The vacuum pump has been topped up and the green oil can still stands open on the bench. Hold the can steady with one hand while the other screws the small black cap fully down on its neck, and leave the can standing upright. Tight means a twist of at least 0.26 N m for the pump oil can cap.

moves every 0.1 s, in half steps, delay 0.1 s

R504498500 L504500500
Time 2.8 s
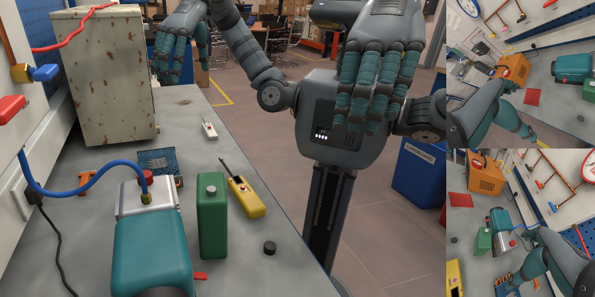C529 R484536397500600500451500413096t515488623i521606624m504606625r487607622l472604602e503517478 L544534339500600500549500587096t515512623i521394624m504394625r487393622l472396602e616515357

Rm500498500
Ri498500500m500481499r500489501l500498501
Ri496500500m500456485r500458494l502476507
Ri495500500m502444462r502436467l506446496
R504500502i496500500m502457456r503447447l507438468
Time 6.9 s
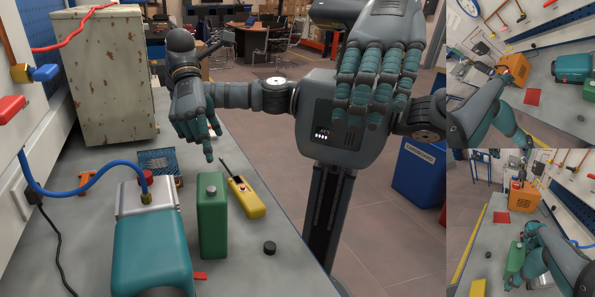C529 R498567375535594494490497401071t515488623i515605624m506544574r490540566l478539560e471566454 L544534339500600500549500587096t515537606i521370607m504370608r487369605l470377585e617515357

R577494463501476524500e505468426
R570494472501478524500e510462437
R563494479499482524500e513466443
R554496484497484522500e514470453
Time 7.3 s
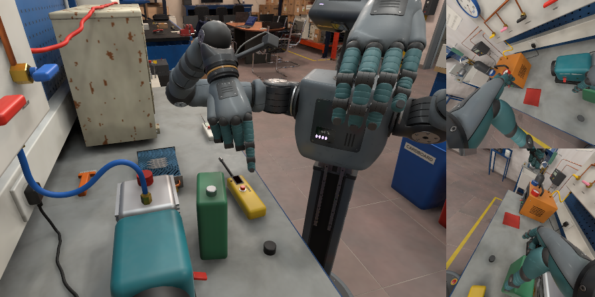C529 R513566367517599500509498400071t515488623i515605624m506544574r490540566l478539560e472559438 L544534339500600500549500587096t515537606i521370607m504370608r487369605l470377585e616515357

R544498487498488520500e513474463
R533498492500492516500e512478469
R525498495501494512500e511480479
R516500498499496508500
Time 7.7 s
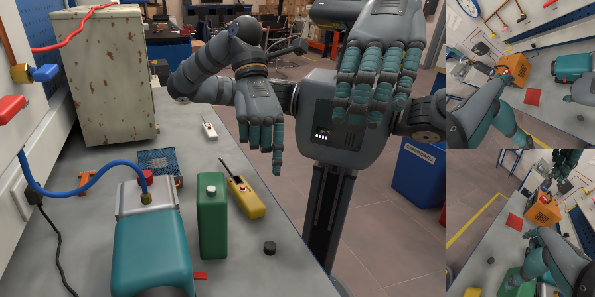C529 R521566365502600501517500401071t515488623i515605624m506544574r490540566l478539560e475552429 L544534339500600500549500587096t515537606i521370607m504370608r487369605l470377585e617515357

R508500499
hold
hold
R502498502
hold
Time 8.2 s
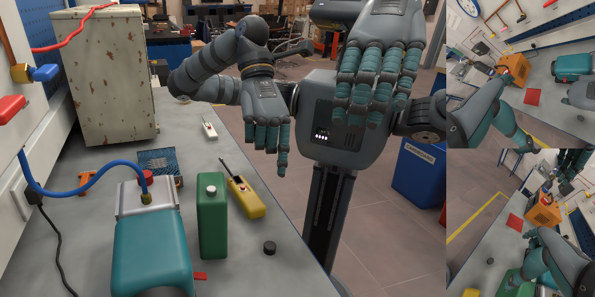C529 R522566364500600500518500402071t515488623i515605624m506544574r490540566l478539560e476551427 L544534339500600500549500587096t515537606i521370607m504370608r487369605l470377585e616515357

hold
R503498504
hold
R504498502
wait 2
R506522499t500503501i500492502
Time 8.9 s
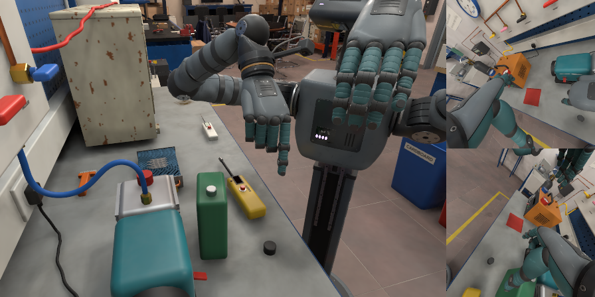C529 R523565364500600500518500402071t515488623i515605624m506544574r490540566l478539560e476551427 L544534339500600500549500587096t515537606i521370607m504370608r487369605l470377585e616515357

R509548495t500509501i500486501
R511574493t500511501i500484501
R513592494t500511501i500488500
R515602494t500511500i500489500
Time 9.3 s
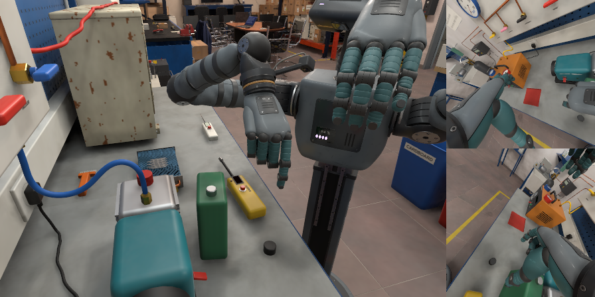C529 R524575363500600500518500402057t515496624i515592625m506544574r490540566l478539560e475555428 L544534339500600500549500587096t515537606i521370607m504370608r487369605l470377585e616515357

R513602494t500512500i500494500
R511602495t500511500i500495500
R508600497498498500500t500502500i500496500
R506588499t501513499i501482498m500500498r500500498l501500498e499540512
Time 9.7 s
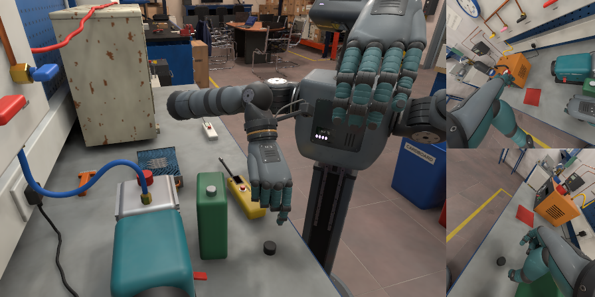C529 R526598361500600500518500402039t515509625i515582625m506544574r490540566l478539560e473567429 L544534339500600500549500587096t515537606i521370607m504370608r487369605l470377585e616515357

R504572500t500502500i500498500m500500501r501500500l501500500
R504552500t499503500m500500501
R504536500t499498500i499508501r500500501
R502518500
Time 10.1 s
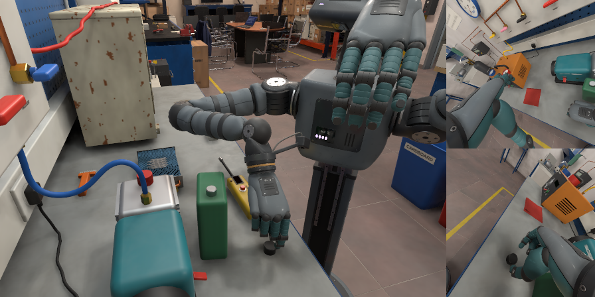C529 R527615361500600500519500402030t515515624i516576625m506543574r491540566l479539559e474575431 L544534339500600500549500587096t515537606i521370607m504370608r487369605l470377585e616515357

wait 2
R502500502
Rt500504500i500497500
R502506502t500506500i500495500
R500514500t500506500i500495500
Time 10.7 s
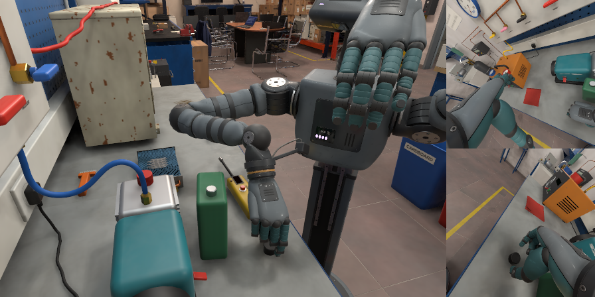C529 R527618361500600500519500402031t515515624i515579626m506544575r490540566l479539560e474576431 L544534339500600500549500587096t515537606i521370607m504370608r487369605l470377585e616515357

R500518500t500505500i500495500
R500520502t500504500i500494500
R502516502t500504500i500494500
R502510502t500504500i500494500
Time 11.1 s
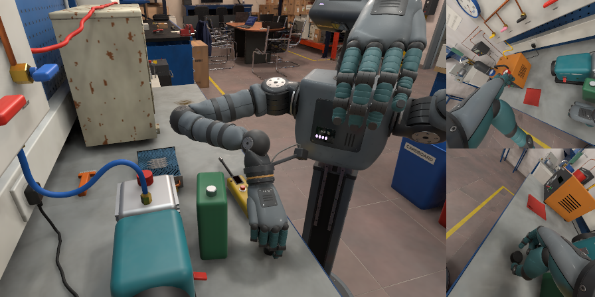C529 R526621361500600500519500402021t515521624i515573626m506543575r490540566l479539560e474578432 L544534339500600500549500587096t515537606i521370607m504370608r487369605l470377585e616515357

R502504500t500504500i500494500
Rt500504500i500494500
Rt500504500i500494500
R502500502t500501500i500498500
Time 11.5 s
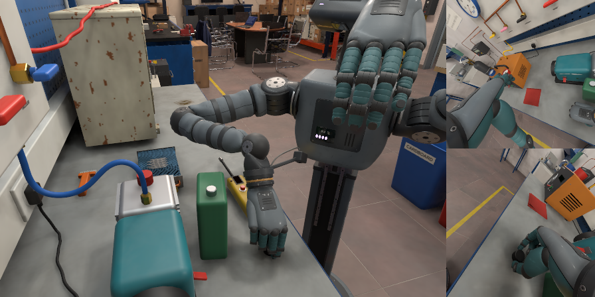C529 R526623361500600500519500402015t515525624i516567626m506543575r490540566l479539560e474579432 L544534339500600500549500587096t515537606i521370607m504370608r487369605l470377585e616515357

Rt501506499i501492498m500500499r500500499l500500499
Rt501513496i502486495m500500497r500500497l500500497
Rt501518495i502482494
Rt501515496i502486495m500500497r500500497
Rt501509498i501492498m500500497r500500497l501501498
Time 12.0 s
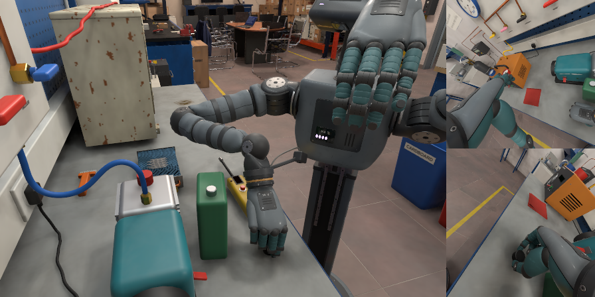C529 R526623361500600500519500402011t515527624i516563625m506544572r490540564l479539557e474579432 L544534339500600500549500587096t515537606i521370607m504370608r487369605l470377585e616515357

Rt501507498i501494498m500500497l501501498
R502496502m500500497r500500497l501501498 Lt500497503i500503503m500503503r500503502l500500501
R502484502500492500500m500500497r500500497l500500498 Lt500496503i500503502m500501501
R502468500500484500500m500500497l500500498 L502502502500500502500t500498502m500502502
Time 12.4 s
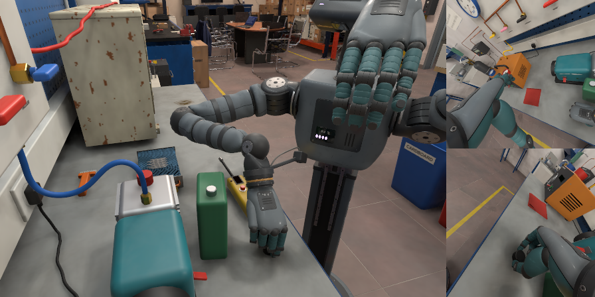C529 R526623361500600500519500402012t515527624i515564625m506544569r490540561l479540555e474579432 L544534339500600500549500587096t515536606i521371608m504370609r487370605l470377586e616515357

R502450500500476500500 L497508508501498508500t500496503i500504502m500502501
R502438500500468500500t500507499m500500497r500501498l500501498 L490514513502494514500t500491506i500506504m500504502
R502432500500464500500 L483524520505490525500t499500500i500499500m500501500
R502430502500464500500 L479532526506486531500t500502499
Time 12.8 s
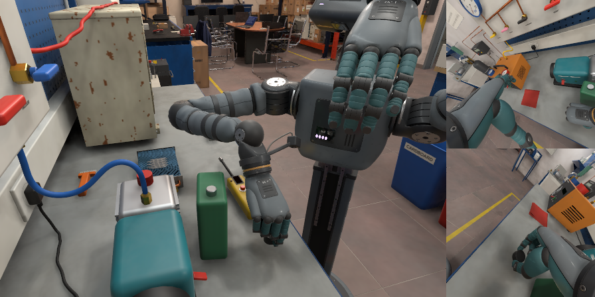C529 R526615361500600500533500406012t515527624i515564625m506544566r490540559l479540553e473573433 L543535340496600501548501588096t515533609i521375610m504373611r487372607l470377586e618516356

R502430502500464500500m500501499r499502499 L479536528508486533500t500505497
R500432502500464500500 L476536529508488535500i500499499m500499500
R498432500500464500500 L476536529508486535500t500501499
R496432502502464500500e507472475 L474536529508486533500
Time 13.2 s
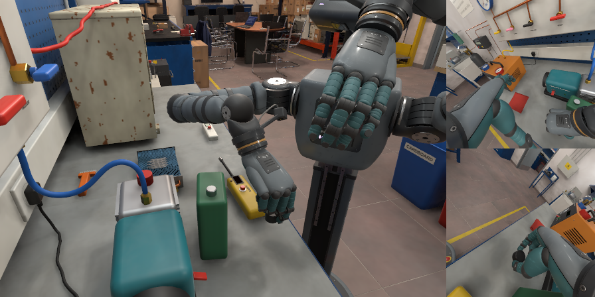C529 R526597361500600499561499421012t515527624i515564625m506545564r490542557l478541552e473568431 L536543346469595505536507593096t515533610i521373610m504373611r487372607l470377586e623520353

R488434503502464500500 L474536529508486533500
R480436500500464502500 L476536529506486535500e499506494
R470444500500464502500 L475538527506486535500e493506495
R458452501500464500500 L475538527508486533500
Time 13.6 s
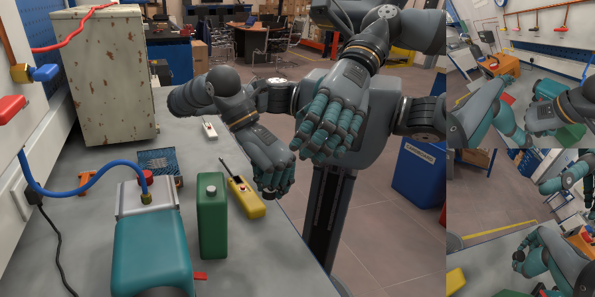C529 R523582361500600500581500441012t515527624i515564625m506545564r490542557l478541552e475562425 L529551353445583505524510597096t515534609i521373610m504373611r487372607l470377586e624522351

R446466499500464500500t501508498i501492498 L474538529508486533500
R438480498500464500500t501510498i501491498 L472538529508486535500
R436492500500464502500t501512497i501489497m500500499r500501499l500500499 L472538531508486535500
R437498500500466502500t501513496i502487496 L474536529508486533500e435526488
